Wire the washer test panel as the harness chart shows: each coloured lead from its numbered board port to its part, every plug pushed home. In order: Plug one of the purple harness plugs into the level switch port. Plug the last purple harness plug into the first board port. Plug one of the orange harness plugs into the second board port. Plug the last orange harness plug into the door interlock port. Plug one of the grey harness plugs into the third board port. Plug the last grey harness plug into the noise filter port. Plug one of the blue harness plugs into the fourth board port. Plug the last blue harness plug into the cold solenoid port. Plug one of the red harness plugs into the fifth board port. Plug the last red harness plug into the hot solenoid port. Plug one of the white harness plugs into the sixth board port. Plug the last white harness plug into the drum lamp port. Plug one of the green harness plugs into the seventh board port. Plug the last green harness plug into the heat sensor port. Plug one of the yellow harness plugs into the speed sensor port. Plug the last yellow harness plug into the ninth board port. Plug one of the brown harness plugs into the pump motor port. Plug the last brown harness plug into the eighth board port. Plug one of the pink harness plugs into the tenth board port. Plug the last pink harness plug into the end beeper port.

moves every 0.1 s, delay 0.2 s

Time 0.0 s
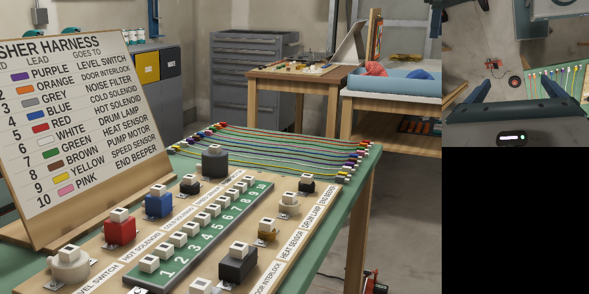C518 R647526579501600500445501416110e675454497

hold
B500500504
B500500513
B500500527
B500500540
R499500499 B500500552
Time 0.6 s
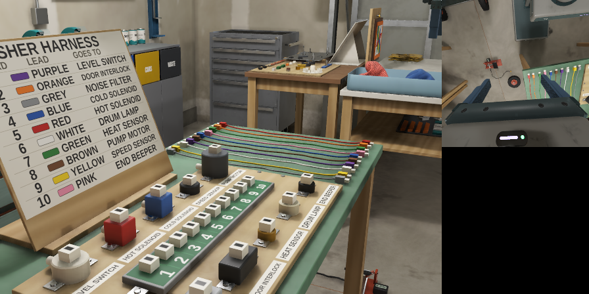C518 R644526578501600500448501415110e674454497

B500500561
B500500569
B500500574
B500500578
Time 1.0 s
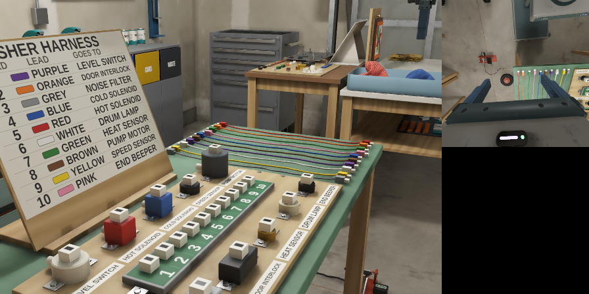C518 R628526569501600500463501407110e673454494

B500500580
B500500579
B500500575
B500500568
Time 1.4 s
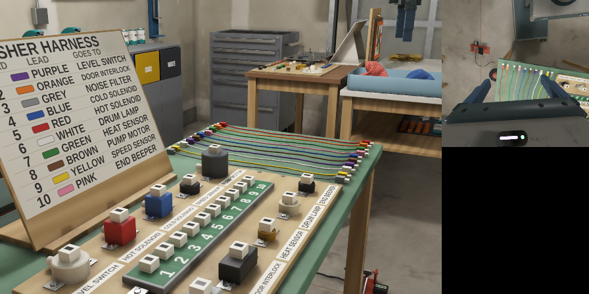C518 R611526553500600501485501401110e671454490

B500500560
B500500550
B500500539
B500500526
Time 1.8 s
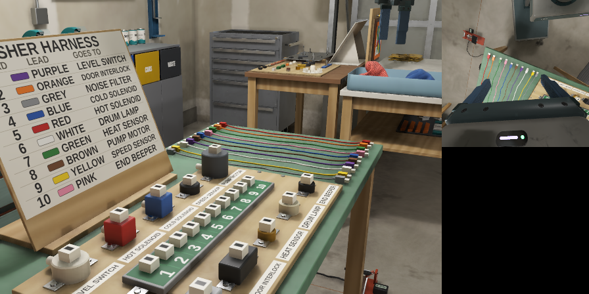C518 R600526538500600501504501400110e670454487

R500500501 B500500512
B505500502
B517500499
B533500499
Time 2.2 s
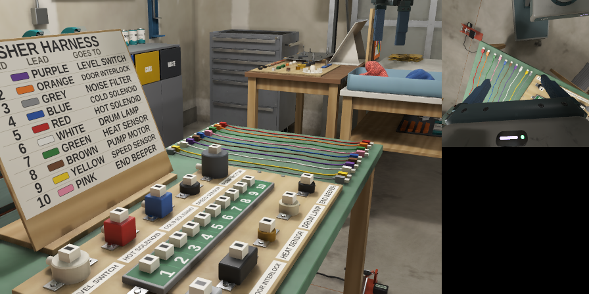C518 R597526534500600501509501400110e670454486

R497501500 B547500500
B555500500
B558500501
B557500501
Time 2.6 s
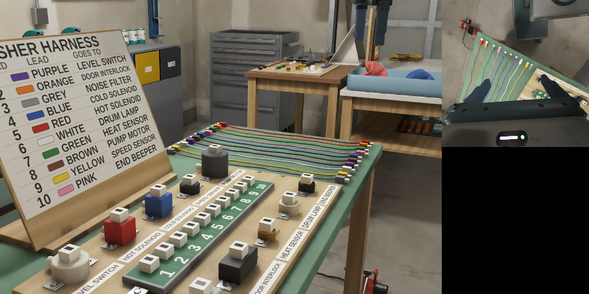C518 R579526532500600501509501400110e652454485

B550500501
B539500500
B524500500
hold
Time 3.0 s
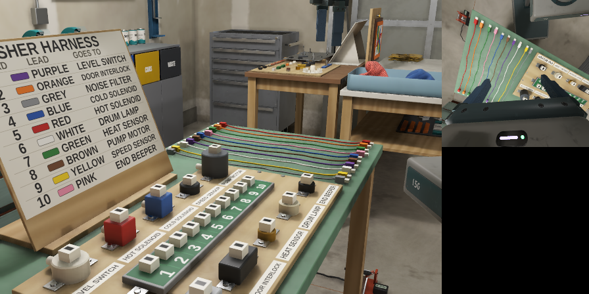C518 R557527530501600501509501400110e631454483

hold
hold
hold
hold
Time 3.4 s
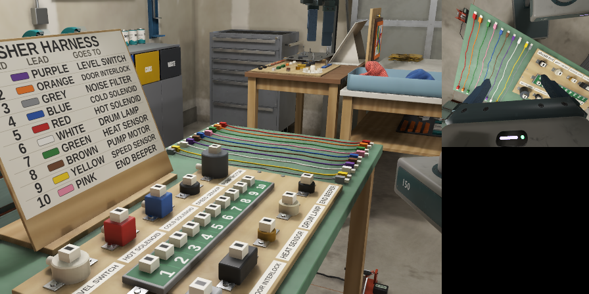C518 R556526530500600501509501400110e629454483

hold
R498502502500501501460
R494505504500501501460
R489509508501502502460
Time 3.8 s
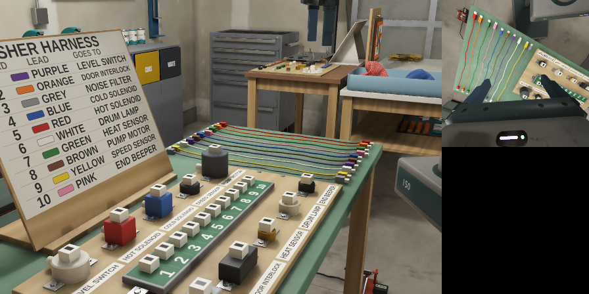C518 R556527530500600501508501400102e628454483

R484513511501503504460
R478518515501505506460
R473523519501506507488
R467527523502507508500
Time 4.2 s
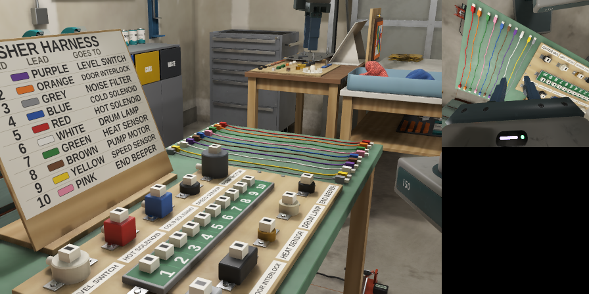C518 R549532535495600502504502400028e623455486

R464529525502507508500
R463530527502508509500
R462530528502508510500
R462530527502508510500
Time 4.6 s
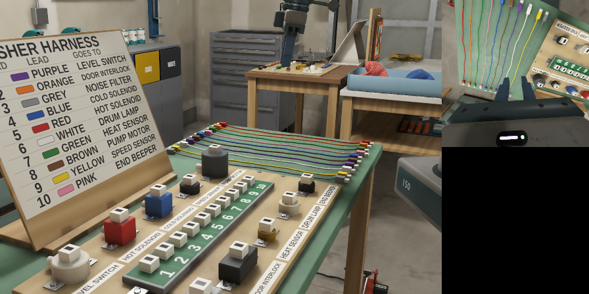C518 R534544545484599505493504400025e611457493

R462530527502508510500
R462531527503508510500
R463531527503508509500
R463530526502508509500
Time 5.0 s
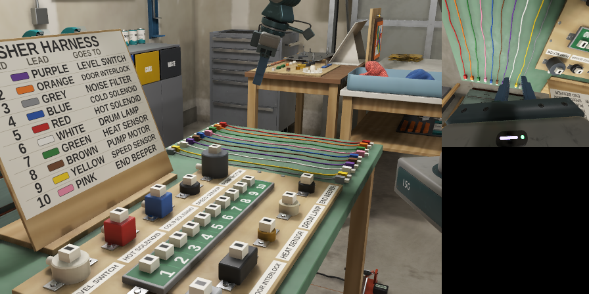C518 R518557556471595510481505402025e597463501

R462530527502508510500
R462530527502508510500
R462530526502508510500
R463530526502508510500
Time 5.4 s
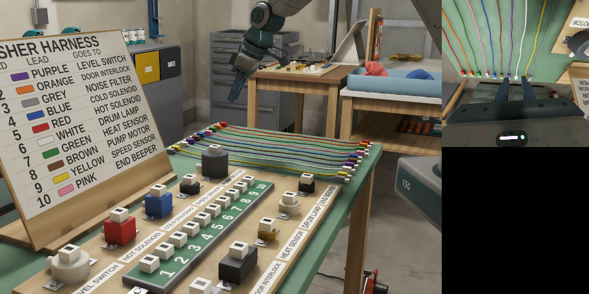C518 R502570567461591516469504405025e584472510

R464530527503508509500
R466527524502507508500
R469524521502506508500
R475519517502505507500
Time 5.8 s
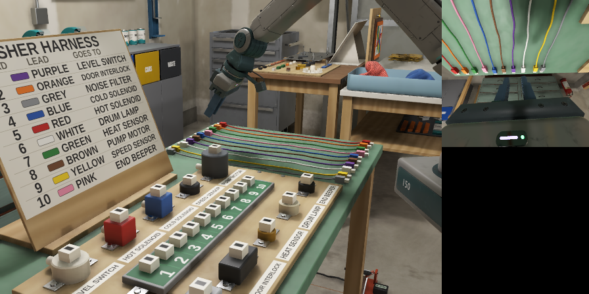C518 R487583578452585523459502409025e573485519

R481515514502504505500
R487509509501503504500
R492505505
R496502503
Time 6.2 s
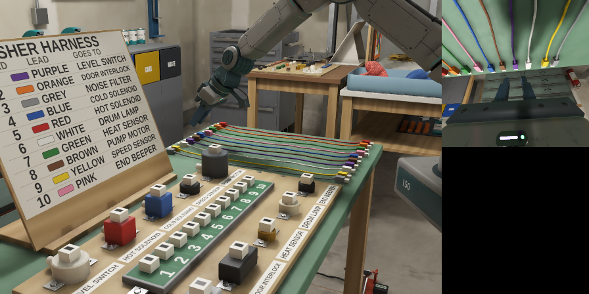C518 R478590584448581528453500412025e568493523

hold
hold
hold
R500502500501500502500
R499505500502500504500
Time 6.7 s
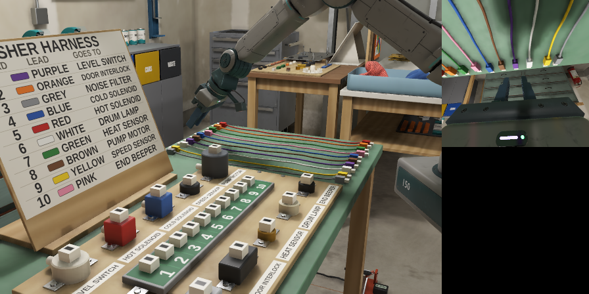C518 R477590585447580528453500412025e567495524

R498509500504499507500
R496513501505498510500
R496515501505498510500
R497515501504498508500
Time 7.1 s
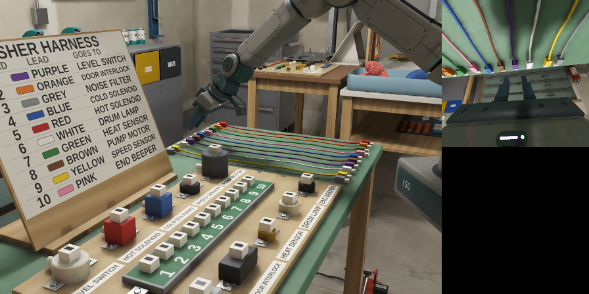C518 R477593584441575531454500411025e571496531

R498514499503498505500
R499514500
R500512500
R500510500
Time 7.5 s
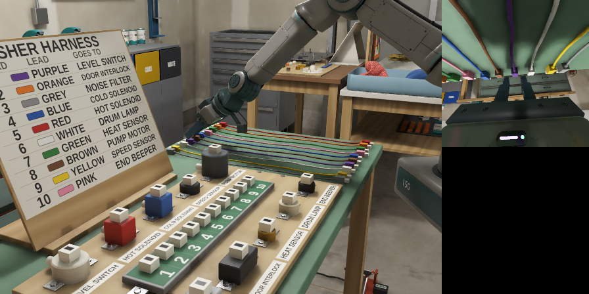C518 R476600585433567533456500410025e575502541

R500505500
hold
hold
R501501500500500500475
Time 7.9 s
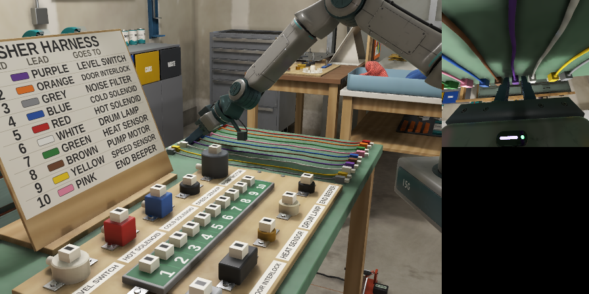C518 R475603585433567533456500410025e575504542

hold
R500500500
hold
hold
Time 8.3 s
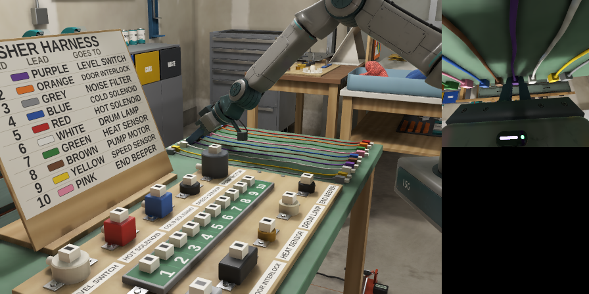C518 R476603585433567533456500410013e575504542

hold
R500498500
R500495500
R500489500
R500484499499501500500
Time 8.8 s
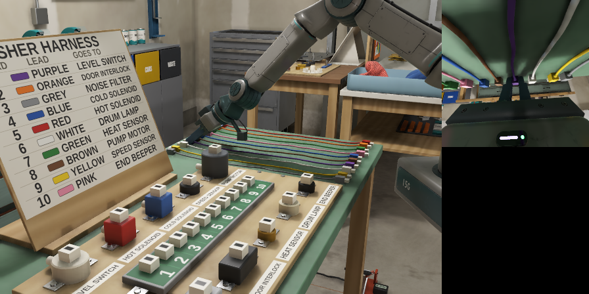C518 R475603585433567533456500410013e575504542

R499478495
R498474490498502499500
R498470484495504499500
R497468477493505498500
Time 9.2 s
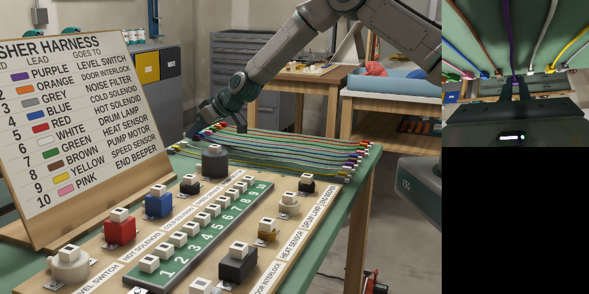C518 R475595584433567533455499411013e575497536

R495466469491507498500
R493465463490508498500
R493464459489509497500
R493464457488510497500
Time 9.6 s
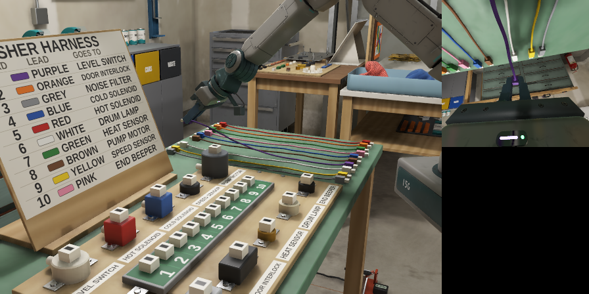C518 R474581573438572530448490415013e571485517

R492464455488510497500
R492465455488510497500
R492465456487509497500
R492465456487509497500
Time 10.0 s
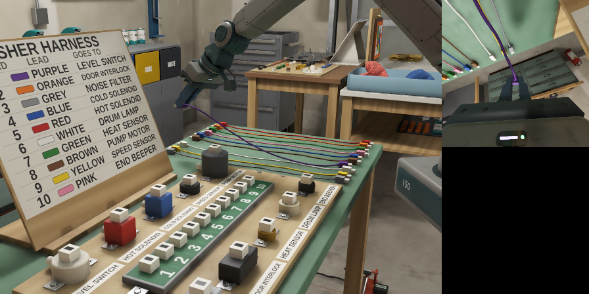C518 R471566554445579525436479426013e568479493

R493468455487510497500
R492471453487510497500
R492476451486509496500
R493481450485509495500
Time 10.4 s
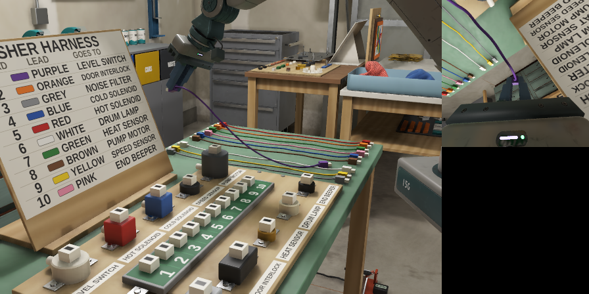C518 R468552535451585517425469442013e570477482

R493487447485509495500
R493491445484509494500
R493494444483508494500
R492496444483508494500
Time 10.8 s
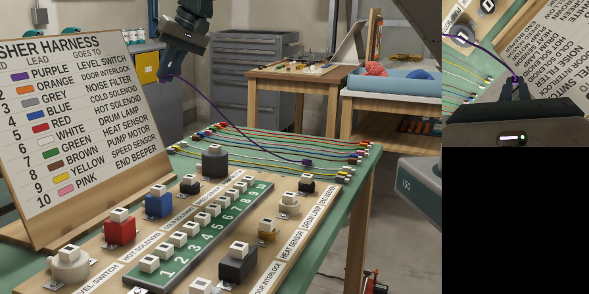C518 R465544513459591505416464460013e569478475

R492497444483509494500
R493496443483509494500
R493497443484508494500
R492498444484508494500e490512489
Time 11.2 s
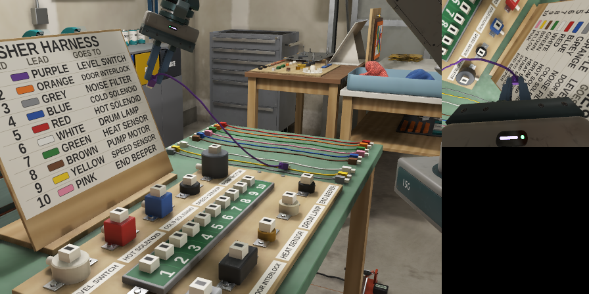C518 R462543489467593487409465480013e565481472

R490502445484509494500
R489507446485509495500
R488512448486509495500
R487516448486509495500
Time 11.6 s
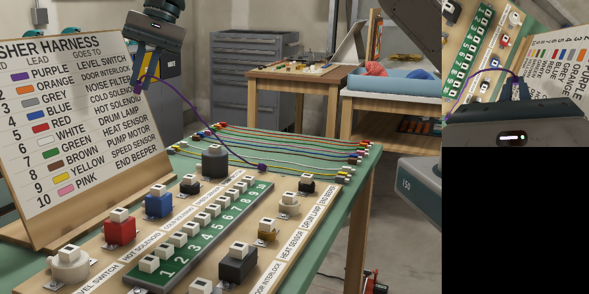C518 R459543466472591470404471500013e561487467

R486521449487509496500
R485525451488509496500
R485526452489510496500
R484527451489509496500
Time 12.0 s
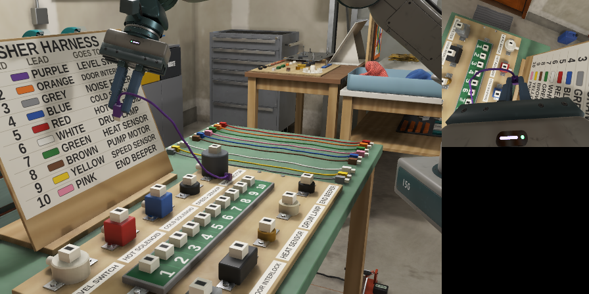C518 R453550444474586456404479517013e555495463

R484526452488509496500
R484526454488509496500
R485527458490509497500
R487527463491507497500
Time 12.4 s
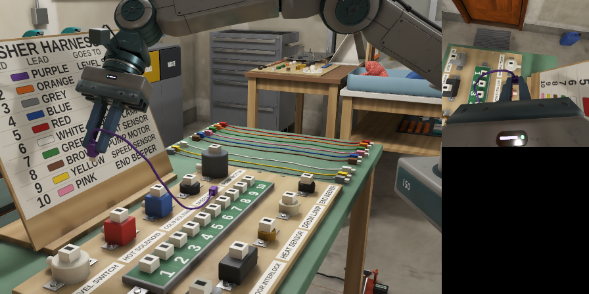C518 R447562423473580446406490533013e549507458

R490526470493506498500
R492525479494505499500
R495520487
R497516494498501499500
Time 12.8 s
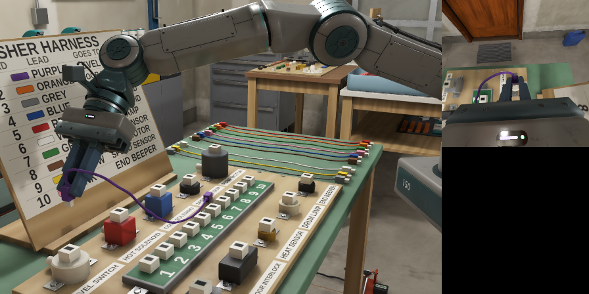C518 R442573408470574440410499543013e545518454

R499511498
R500507500
hold
hold
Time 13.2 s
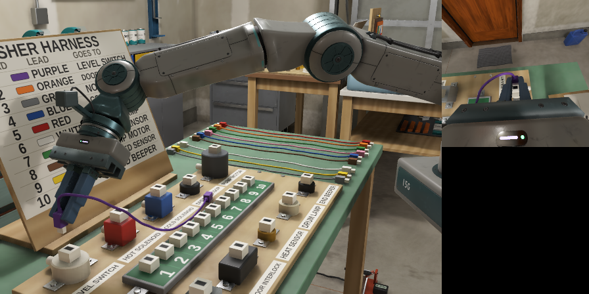C518 R441580405470573438410501544013e544522454

hold
R501504502500500501500
R503509503500500502500e503494496
R504512503
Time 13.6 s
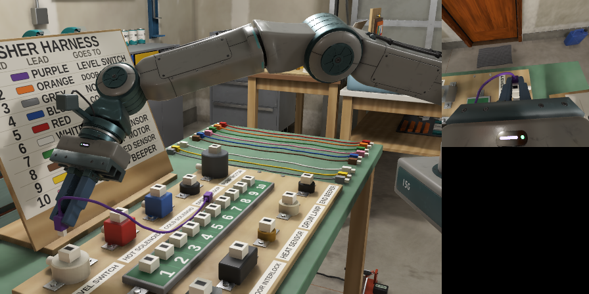C518 R441581406470573439410500544013e544521454

R504512503
R503509502
R501507500
R500506499
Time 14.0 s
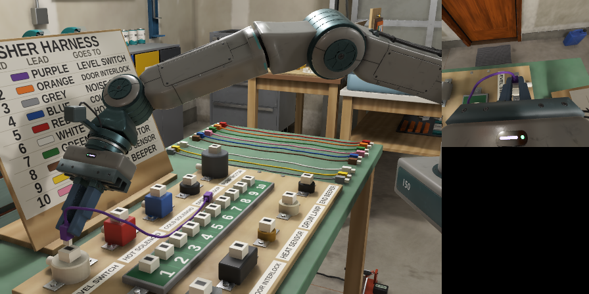C518 R442586407469572438410499544013e545520453

R500507499
R500505500
hold
hold
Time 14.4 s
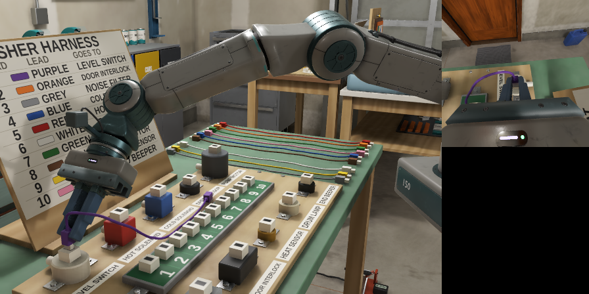C518 R442587406469572438410499544013e544521453

R499507499501501499500
R499510498
R499512498501500499500
R499514497
R498514497
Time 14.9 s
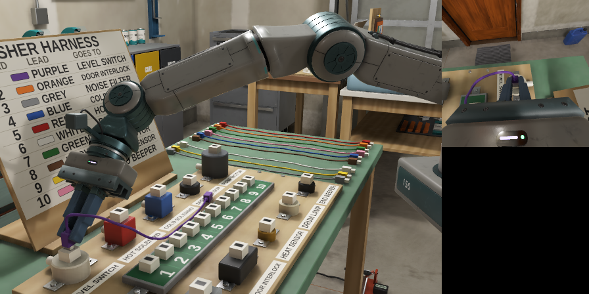C518 R442588406469572439411499545013e544522453

hold
hold
R499510499498500501500
R499510499496500502500
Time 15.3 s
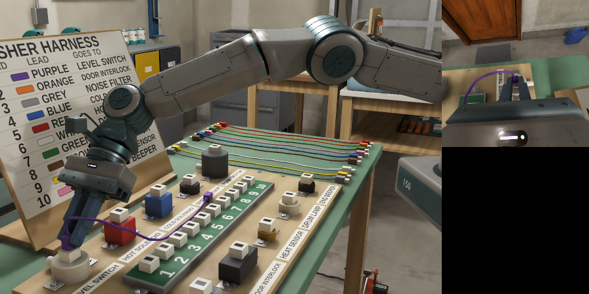C518 R442589406469573439410500545013e544523453

R499512499
R499515498
R498516497506501497500
R498516496510500495500
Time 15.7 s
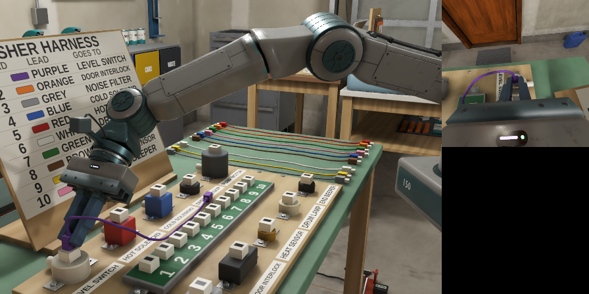C518 R442589406468569436410499544013e544522455

R498516496506500496500
R499516497499500499500
hold
hold
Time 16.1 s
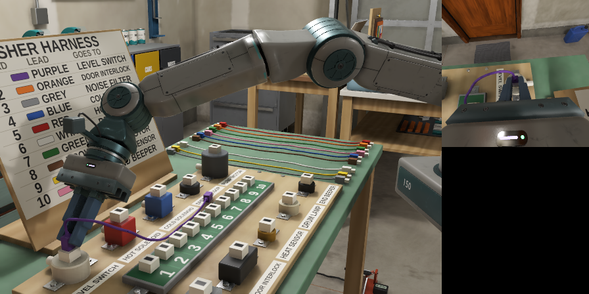C518 R442589406470574440410499544013e544524453

hold
R499508499501501499500
R500502500500501500500
R500499500500500500500
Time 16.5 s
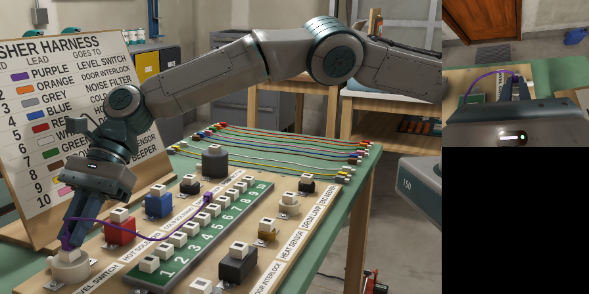C518 R442589406469572438410499544013e544523453

R500497500
hold
hold
R500499500
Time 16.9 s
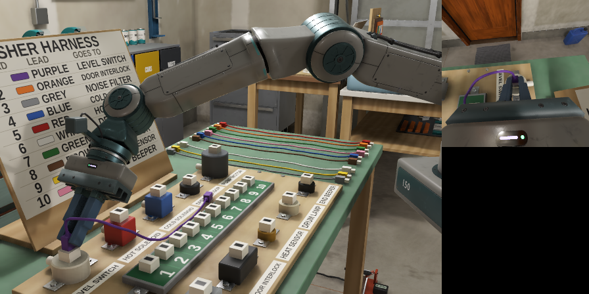C518 R442589406469573439410499545013e544522453

R500501500
hold
R500502500500500500513
hold
hold
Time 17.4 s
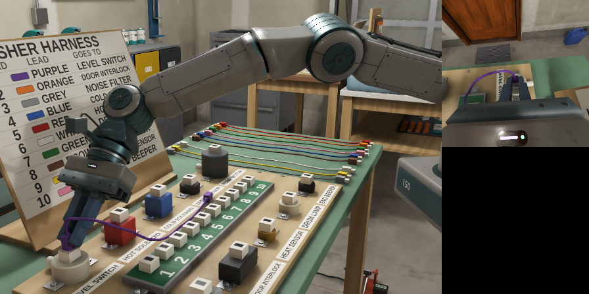C518 R442589406469573439410499545026e544522453

hold
R500499500
R501497501
R502494503
R504488507
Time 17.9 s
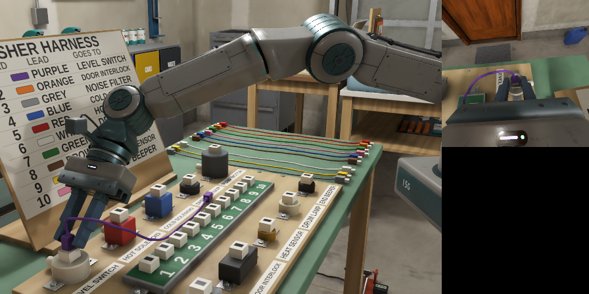C518 R442589406469573439410499545026e544522453

R505483510
R507475513
R509470516501500499500
R511465520504500498500
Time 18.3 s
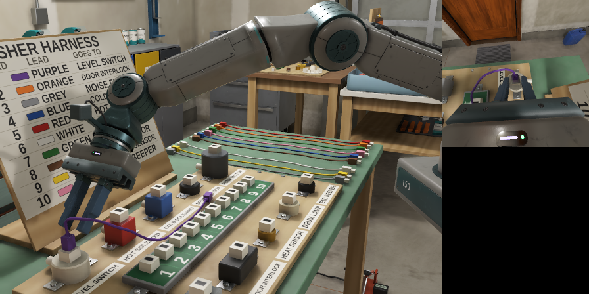C518 R444582410469573439410499545026e546514455

R514464522507500497500
R516464524510499495500
R518466525512499494500e513481494
R519472527515499493500
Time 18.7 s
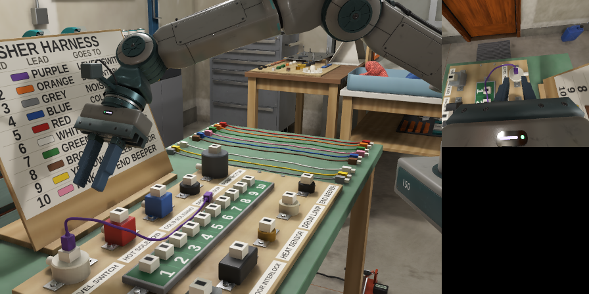C518 R450567419472579446410499544026e552502456

R522480527517499492500
R523491529518498491500
R523501531519498491500
R525512532519499491500
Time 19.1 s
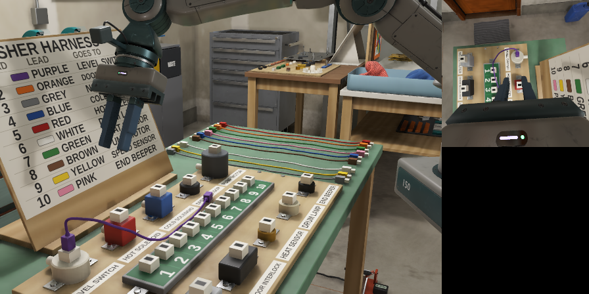C518 R459558431482592465410498543026e557497453

R526520534518499491500
R527525535518499491500
R527526535519499491500
R527526534519499491500
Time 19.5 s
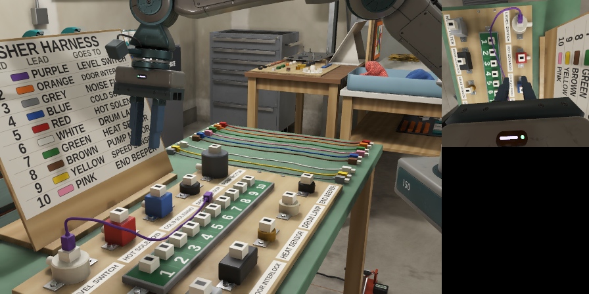C518 R469565446494599490409498541026e560495449

R527526534519498491500
R526526535519498491500
R526525534519499491500
R525523532517499492500
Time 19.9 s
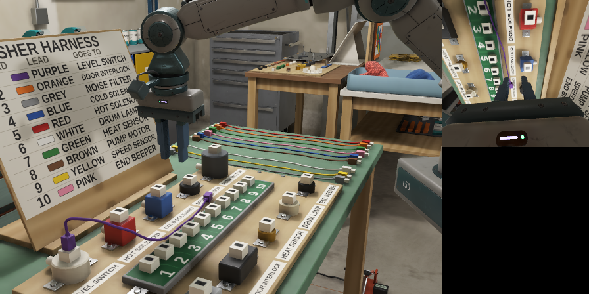C518 R480575460506598517408499539026e562497442

R522520529516499493500
R518517525513499494500
R514513518510499495500
R510509513507500497500
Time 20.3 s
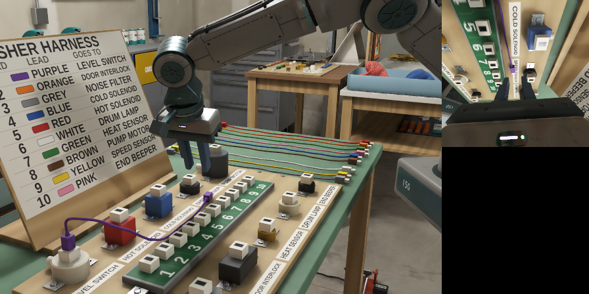C518 R489583473515591538408499538026e562501436

R506505508505500498500
hold
R501501501
hold
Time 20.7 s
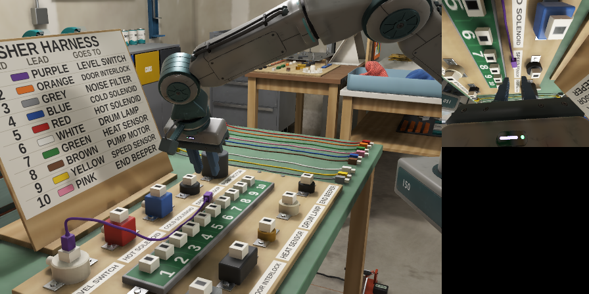C518 R492586476518587545407500538026e562503434

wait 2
R500502500502499499497
R500505499504498499500
R499509497507496497500
R499512497510495496500
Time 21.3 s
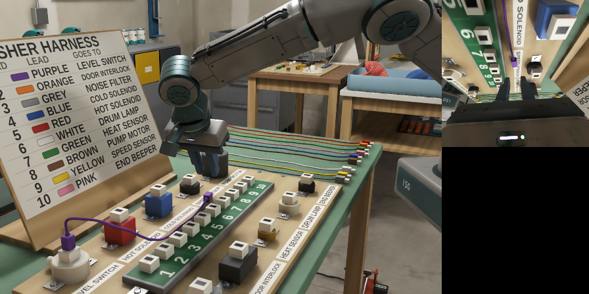C518 R492587476518586548407500537023e562505433

R499516497510495496500
R499517497508496497500
R500516498505498498500
R500515500
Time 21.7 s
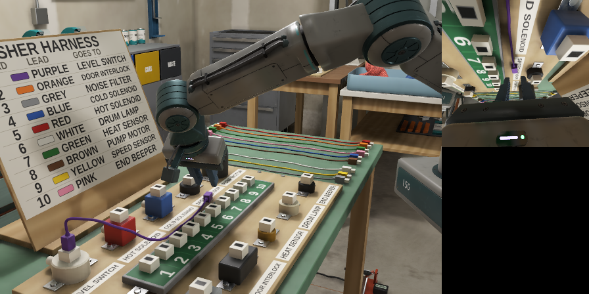C518 R492593475519578560405500530023e561513427

R500513500
R500510500
R500505500
R500502500
